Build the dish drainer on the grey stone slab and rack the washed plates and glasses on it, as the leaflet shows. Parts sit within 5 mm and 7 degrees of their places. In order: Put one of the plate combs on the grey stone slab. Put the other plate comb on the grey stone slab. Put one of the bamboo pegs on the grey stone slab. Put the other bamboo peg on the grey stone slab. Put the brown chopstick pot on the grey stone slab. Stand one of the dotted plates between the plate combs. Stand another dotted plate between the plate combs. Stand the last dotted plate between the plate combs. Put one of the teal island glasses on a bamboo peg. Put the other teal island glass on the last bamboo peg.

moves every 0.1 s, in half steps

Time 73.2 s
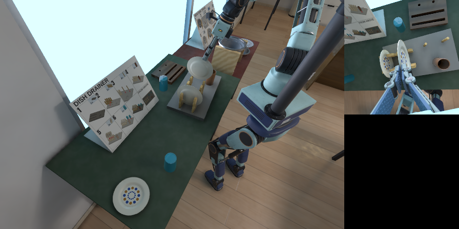C549 R548619452470595495537517591003e653538479

R499514502490498505500
R501520503489496507500
R501526503492498504500
R500532500
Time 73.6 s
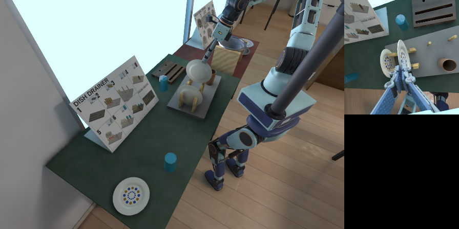C549 R548624453467594488535524591003e656543483

R500540500500500500500
R502550501
R503558499
R500554500
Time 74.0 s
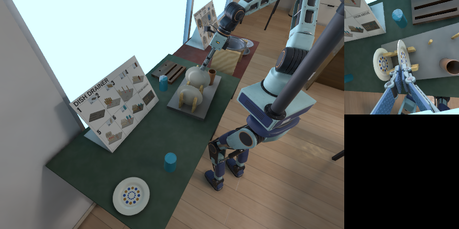C549 R548636453467594488535524591003e653544485

R500546500
R502534501
R503524499e493510508
R503518499e495510507
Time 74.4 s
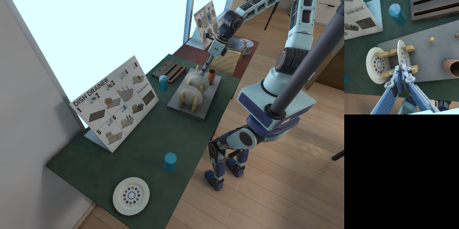C549 R548643453467594488535524591003e650545486

R500514500e496504505
Re497500501
R500500500
hold
hold
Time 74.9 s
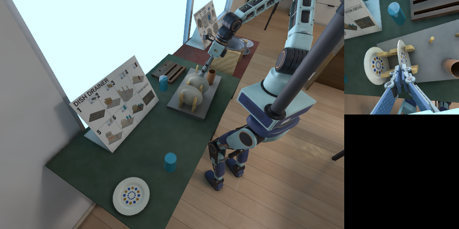C549 R548645453467594488535524591003e649546487

R500500500500500500514
hold
hold
hold
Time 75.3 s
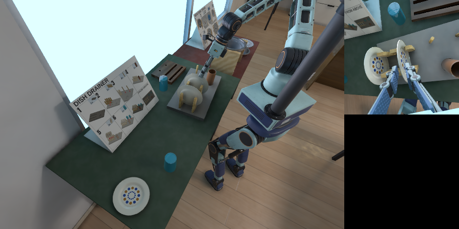C549 R548645453467594488535524591020e649546487

hold
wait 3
R504480501500498500500
R506458500
R500444487503494503500
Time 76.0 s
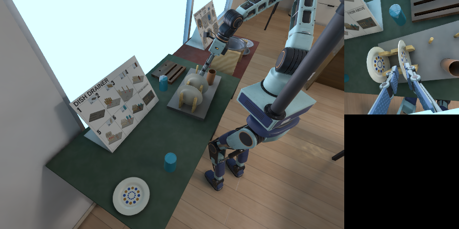C549 R549642453467594488534524591020e652545486

R486442467505486504500
R475456440507480505500
R464474417508478507500
R461494406510474508500
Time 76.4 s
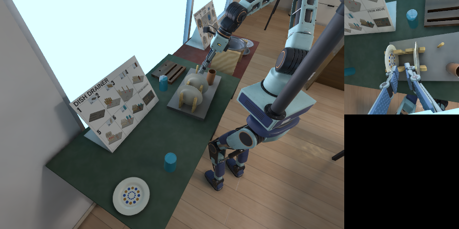C549 R544630441464593489521520596020e647540483

R460504403510472508500
R459512405511470510500
R459518405513468511500
R461520408513466511500
